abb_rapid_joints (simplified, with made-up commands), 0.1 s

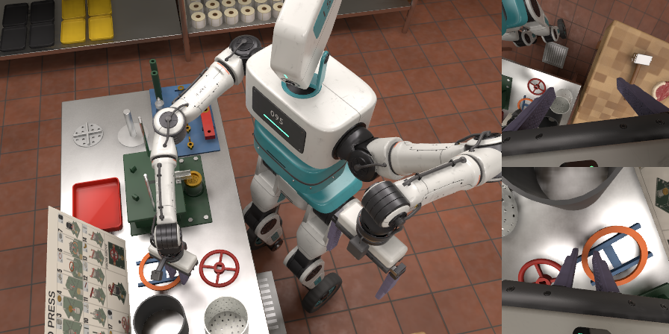R joints 81 -4 -104 51 92 -75 35, 530 30 19, 0 0 -100, 37 -93 0, 30. L joints 14 134 6 99 137 -102 11, 304 421 439, 0 0 -100, 0 100 0, 128. Torso joints 391. Base. Camera 756 598 1409, -38 -43 -82, -77 64 1
T_ROB_R: MoveAbsJ [81.5,-4.2,-103.7,51.3,91.6,-74.7,34.7], v10, fine, tool0;
T_ROB_R: g_MoveTo 29.9;
T_ROB_L: MoveAbsJ [14.3,133.8,5.9,99.4,136.8,-101.7,11.1], v10, fine, tool0;
T_ROB_L: g_MoveTo 128.0;
Set_torso [391.4];
Set_base [0.0,0.0,0.0];

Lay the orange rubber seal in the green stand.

T_ROB_R: MoveAbsJ [81.3,-4.1,-103.7,51.3,91.4,-74.5,34.7], v30, fine, tool0;
Set_base [-0.1,0.0,0.0];
